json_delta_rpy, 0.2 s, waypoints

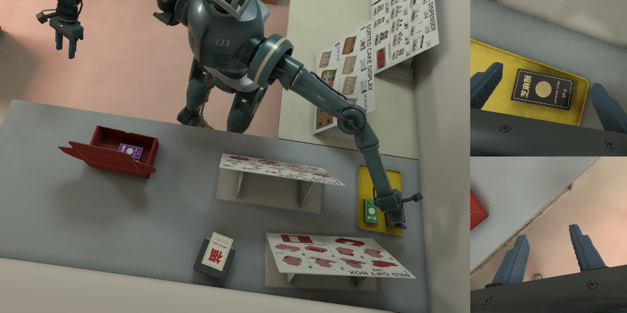R 408 -431 246, 50 0 -87, 0 -100 1, 50. L 85 902 85, -38 52 -77, 81 58 -1, 108. Base. Camera 725 473 1313, -33 -15 -93, -60 80 8

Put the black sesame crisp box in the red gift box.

{"right": {"position": {"x": -0.1, "y": -0.2, "z": 0.2}}, "left": {"position": {"x": -0.2, "y": -1.4, "z": -39.0}}, "base": {"forward": 0.0, "left": -0.2, "turn_left": 0.0}}
